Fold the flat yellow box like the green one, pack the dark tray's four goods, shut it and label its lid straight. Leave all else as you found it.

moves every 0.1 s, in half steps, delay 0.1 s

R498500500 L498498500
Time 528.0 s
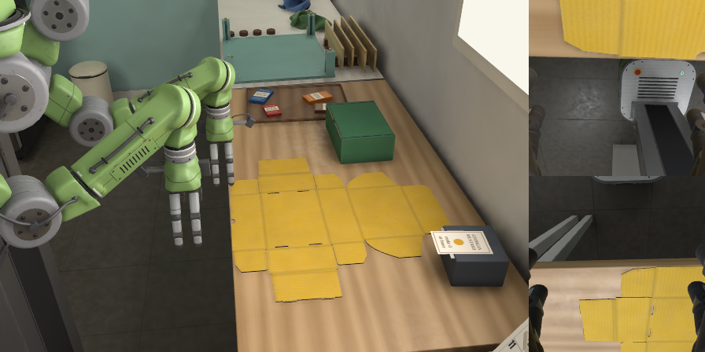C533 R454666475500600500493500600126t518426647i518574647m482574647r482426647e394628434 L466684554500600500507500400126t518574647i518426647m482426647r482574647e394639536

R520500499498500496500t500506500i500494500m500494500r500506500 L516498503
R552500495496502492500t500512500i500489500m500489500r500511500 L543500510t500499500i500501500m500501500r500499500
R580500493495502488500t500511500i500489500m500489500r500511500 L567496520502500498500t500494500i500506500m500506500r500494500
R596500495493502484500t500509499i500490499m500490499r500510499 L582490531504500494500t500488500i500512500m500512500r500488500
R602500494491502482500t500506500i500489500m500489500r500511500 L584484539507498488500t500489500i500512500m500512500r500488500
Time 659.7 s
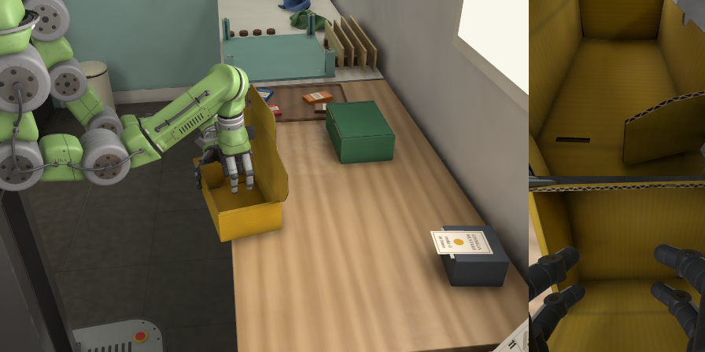C533 R477678529503600500472500596061t518462646i518539647m482539647r482462646e409640497 L469698563529526408405501470126t518585637i518413637m482416639r482584639e381669589

hold
hold
R500526502 Lt500498501i500506504m500515506r500481508
R502556502 Lt500499500i500502501m500503502r500496502
R504576500 Lt500501500i500499500m500499500r500501500
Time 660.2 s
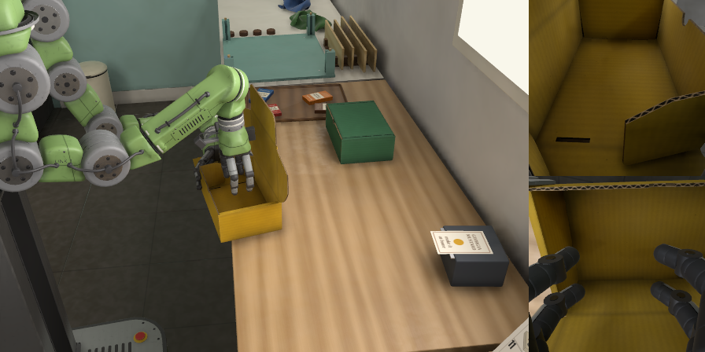C533 R477681529503600501472500596061t518462646i518539647m482539647r482462646e409642496 L469698562529526408405501470126t518585637i518413637m482416639r482585639e381669589

R504582500 Lt500502499i500499499m500499499r500501499
R504574502 Lt500502498i500499499m500499499r500501499
R502562502 Lt500502498i500498499m500498499r500501499
R500544500 Lt500509494i500491496m500488494r500511494
R498530498 L498498502500502500500t500511494i500487493m500486492r500516491
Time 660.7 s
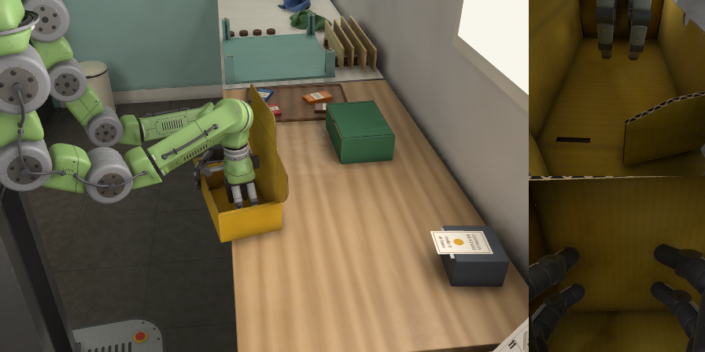C533 R478701530503600500472500596061t518462646i518539647m482539647r482462646e408652496 L469698562529526408405501470126t518588635i518410635m482413637r482588637e381669589

R498524498 L495492516500516506500t500510494i500487491m500489493r500512493
R498524498 L494484534503532512500
R500524496 L499480548507540516500t500503498i500499499m500497498
L503480552509540518500i500502502
Rt500500501 L506482544511530515500
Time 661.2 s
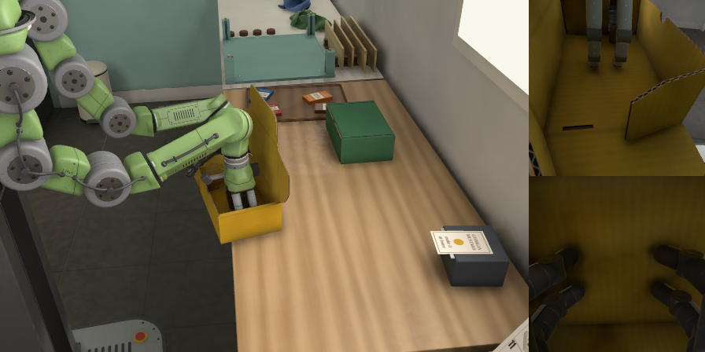C533 R478704530503600502472499596060t518462646i518538646m482539647r482462646e408654496 L467696569509529405401494489126t518600628i518396627m482398629r482602629e394664595

L508488532511520511500
Rt500500501 L509492526511516509500
L507488522508516508500
Ri500502502 L505486520509514510500
Rr500499501 L501486524510516507500
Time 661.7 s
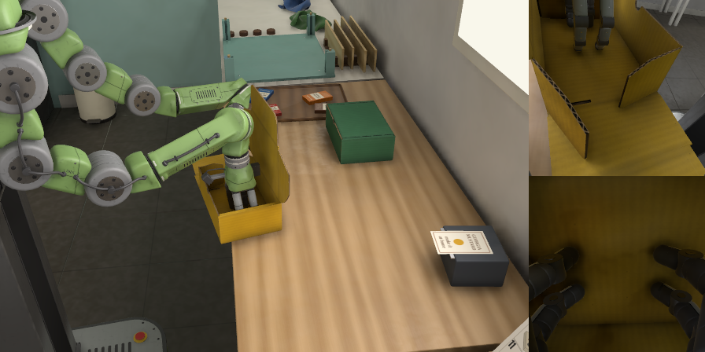C533 R478704530503600501472500596060t519462646i518538646m482539647r482462646e409654496 L468692578487537408402484508126t518601627i518397629m482397629r482602629e410651603

L506486542518528503500
Ri500502503 L509484556528538494500
Rt499499502 L509488558529538482500
L507498552528536472500
Rt499500501i500503502 L507502548528536468500
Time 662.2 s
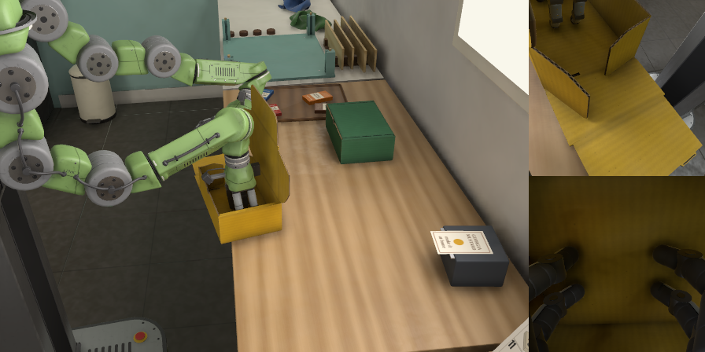C533 R478704530503600501472500596060t519461647i518537646m482539647r482461647e409653496 L469689590466553422406484530126t518601627i518397629m482397629r482602629e425627609

L509502548526536466500
Ri500504502r500501500 L509504546526534466500
L507504546526534466500
Rt498499500 L505504546526534468500
Ri500504502r500501499 L507504546526534466500e469530482
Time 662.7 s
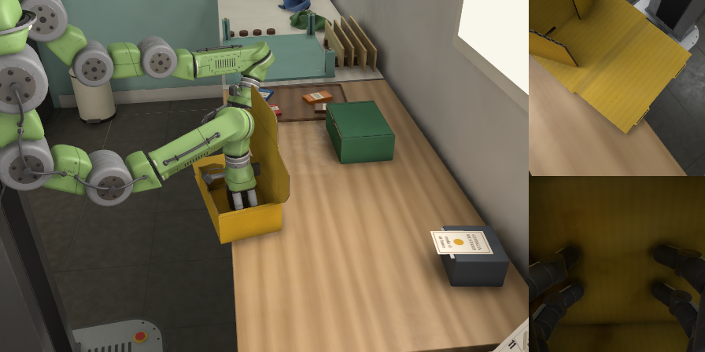C533 R478704530502600501472500596060t519462647i518538647m482539647r482461647e409653496 L470691605466580450418501557126t518601627i518397629m482397629r482602629e422629606

Re490508497 L510506543526534466500e467538482
Ri500505502e490506497 L512508539526534466500e467546480
L518512533526534466500
L523518525526536466500
Rt500499501e490508497 L531524516526534466500e471558476
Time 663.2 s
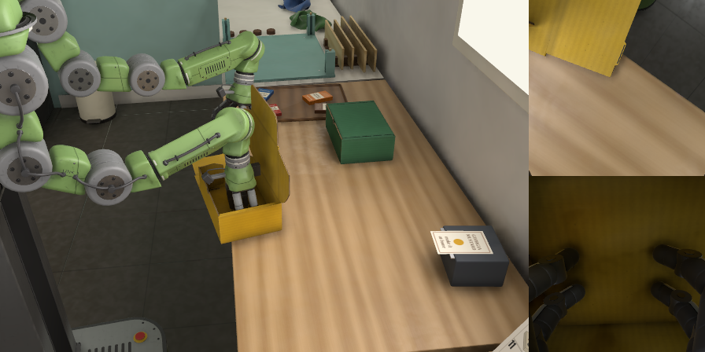C533 R478704530502600501473499596060t518462647i518538647m482539647r482462646e409653496 L473693617484597480442507581126t518601627i518397629m482397629r482602629e413640601

Rt500499501 L537526510524534467500
Rt500499501i500506502 L537526508524532467500
Rt500499500 L532522506520528471500
L520512503513516481500
hold
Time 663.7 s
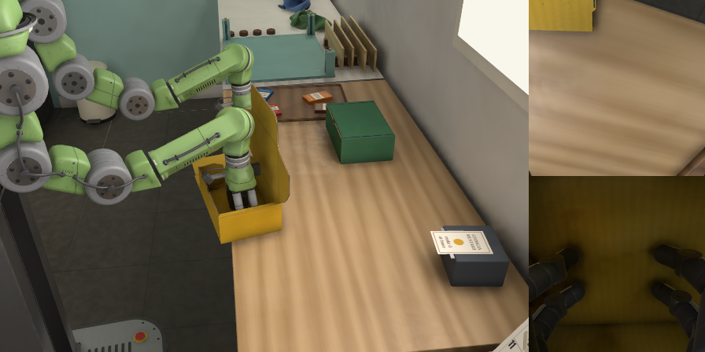C533 R479704530502600501472500596060t518462647i518538647m482539647r482462646e409652496 L483699621510599502470501596126t518601627i518397629m482397629r482602629e406654595

hold
hold
hold
Rt500498501 L502502500
L504504498
Rt501498501
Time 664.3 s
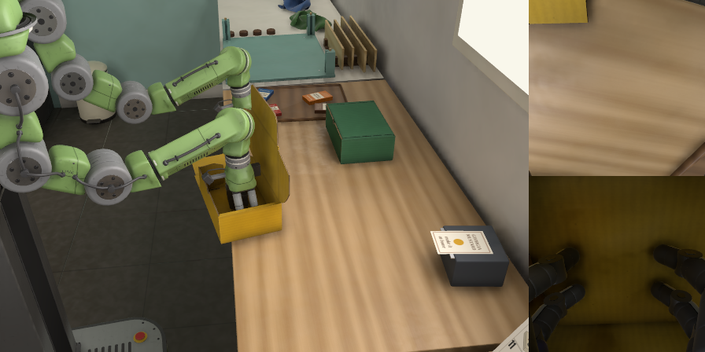C533 R479704530502600502472499596060t518462646i518538647m482539647r482462646e409653496 L484700621514599504472500596126t518601627i518397629m482397629r482602629e404655594

Ri500506502
R496524496i500507501
hold
Rt500498500
L503506486
L502516464500498500500
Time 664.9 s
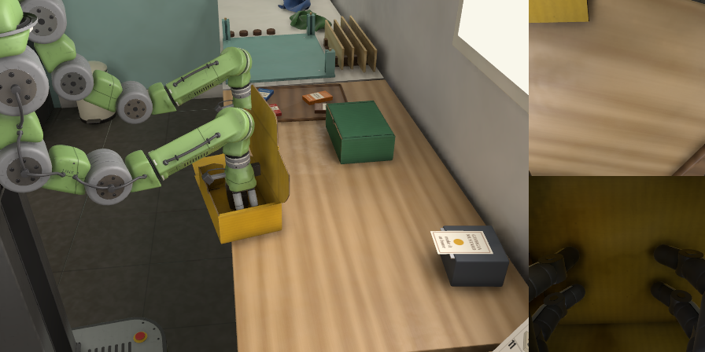C533 R479704530502600501471500596061t519462646i518538646m482539647r482462646e409653496 L484700621514599504472500596126t518601627i518397629m482397629r482602629e404655594

Ri500507502 L493518452
Rt500498501 L481514453500498498500
L466508458
L456502464502500496500
L456498464502500494500
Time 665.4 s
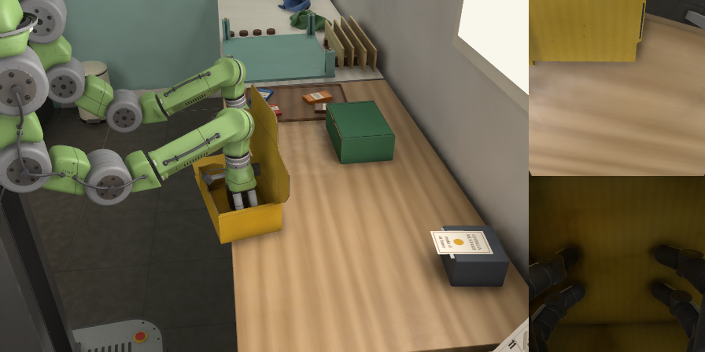C533 R479704530503600501472499596061t519462646i518538646m482539647r482462646e409653496 L477703609516599505471500596126t518601627i518397629m482397629r482602629e395660588

Rt500497501m500499499 L461498456
L471498450500500498500
Ri500507503 L481496445502500496500i500499499
Rm500501500 L493498440
L503498440i500498498
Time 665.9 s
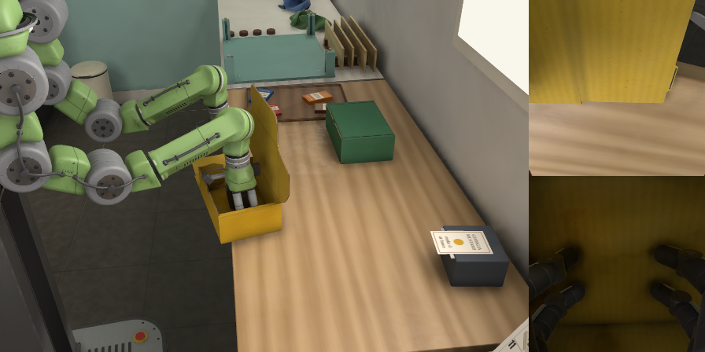C533 R479704530503600501472500596060t518462647i518538646m482538646r482462646e409653496 L470703597520598507470500596126t518601627i518399630m482397629r482602629e386663584

L511500439
Ri500509503 L515504439m500492493
Ri500509502 L509500477m500492493
Ri500509502 L492498535m500494494
Ri500509502 L474500576m500496496
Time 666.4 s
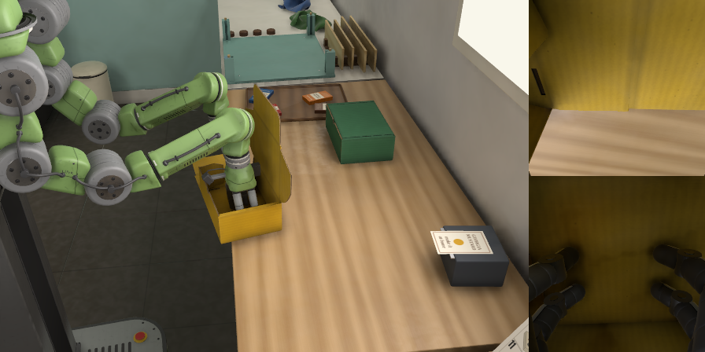C533 R479704530502600502472499596060t518462647i518538647m482539646r482462646e409653496 L472702587520598507471500596126t518601627i518397628m482397628r482602629e386662581

L461500592498496502500
L447502589498490508500m500498498
L430504578499484512500m500499500
L422506571499480514500
Ri500509501 L420508569499478514500m500501501
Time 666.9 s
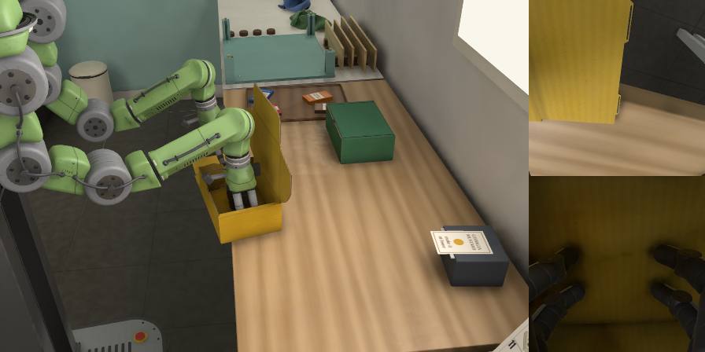C533 R479704530502600502472499596060t518462647i518538647m482539646r482462646e409653496 L457702609514599506463500593126t518601627i518397628m482396628r482602629e379663585

L420506569499478514500
Ri500509501 L420506569497478516500m500501500
L426506564497480516500
L433506558499482514500
Rt500496501 L454504539501488510500
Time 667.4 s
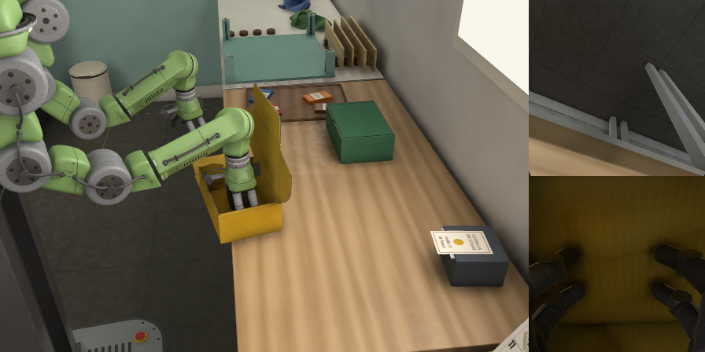C533 R479704530503600501472499596060t518462647i518538646m482539646r482462646e409653496 L435704627501600504446497584126t518601627i518397628m482398629r482602629e372662586

Ri500509502 L481502517
Ri500510502
hold
hold
hold
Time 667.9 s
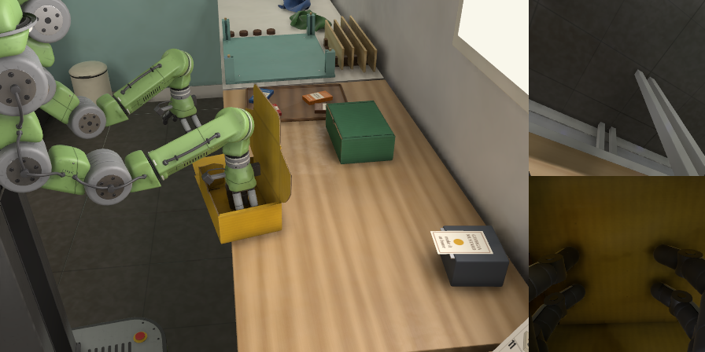C533 R479704530503600501472500596061t518462647i518538646m482539646r482462646e409653496 L431704631497600504443495582126t518601627i518397628m482398629r482602629e371661586

hold
L504500500
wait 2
L502504500
L502530500498500500500
L502558500496500498500
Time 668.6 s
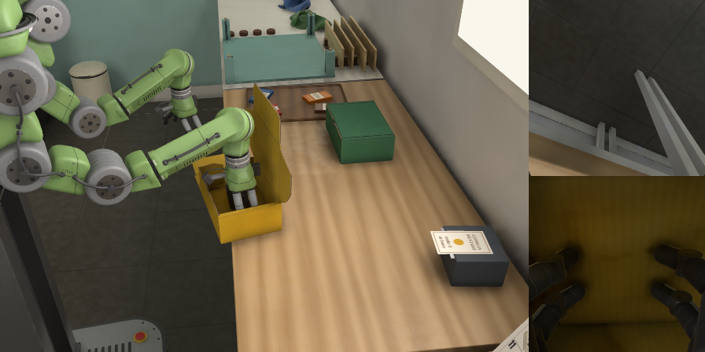C533 R479704530503600501472500596061t518462647i518538646m482539646r482462646e409653496 L431705631497600504443495582126t518601627i518397628m482398629r482602629e372661586

Rt500496500 L502574500496500496500
L504574494496500496500
Ri500511501 L508550471
R496524496i500511502 L515520453498500498500
L514476457
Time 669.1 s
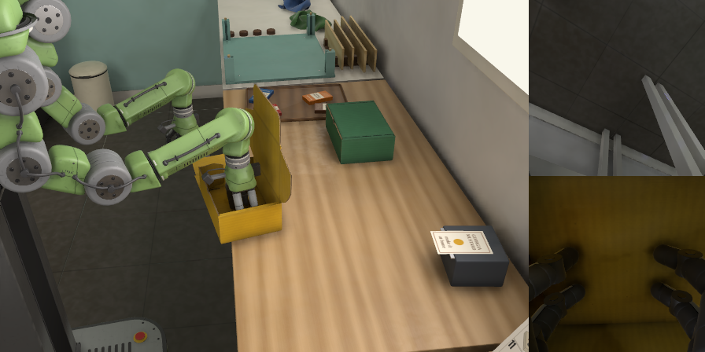C533 R479704530502600502472499596061t518461646i518538646m482539646r482462646e409653496 L432721629499600500443499582126t518601627i518397628m482398629r482602629e370666585

L510442467500500498500
L514434463
L517446451
Rt500496501i500512502 L525464439498502502500
L532478432498506502500
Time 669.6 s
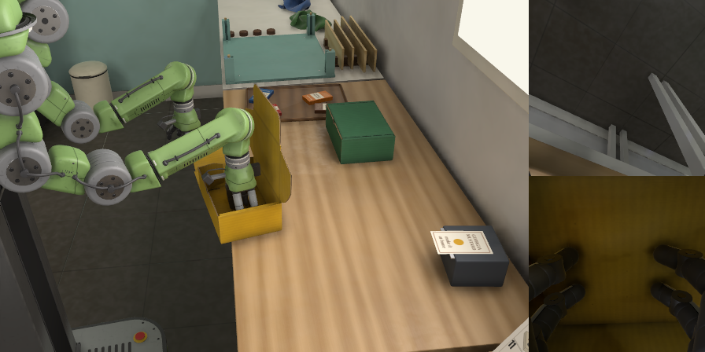C533 R479704530503600502472499596061t518461646i518538646m482539646r482462646e409653496 L435709617501600501443500582126t518601627i518398629m482398629r482602629e368662583

L545480437500514500500
L553474447500522500500t500498502i500503502m500502502r500497502
L558466457498526500500t500497502i500505504m500505504r500495504
L560460463498528500500t500494504i500510507m500511508r500490507
L556462463498524500500t500489507i500516510m500518511r500483511
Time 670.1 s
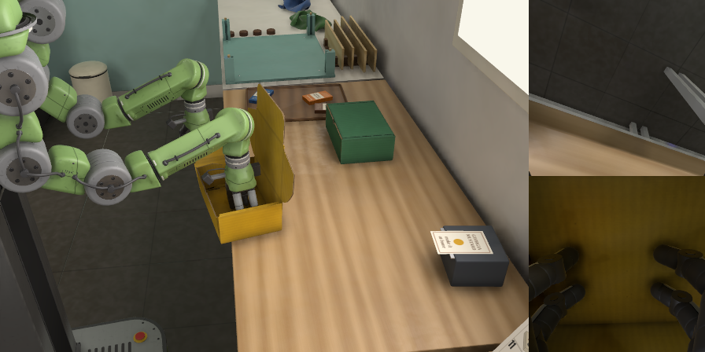C533 R479704530503600502472499596061t518462646i518538646m482539646r482462646e409653496 L447702602500600500456500590126t518599629i518401631m482400630r482600631e375659584

Rt499496501 L548466461500518500500t500489507i500516509m500518510r500483510
L540470460500512500500t500484509i500521508m500523509r500477509
Ri500513502 L532474464500508500500t500501501i500492494m500493495r500505496e528476494
L519486477i500484490m500485491e514482497
Re492516496 Li500479487m500479488e502490500
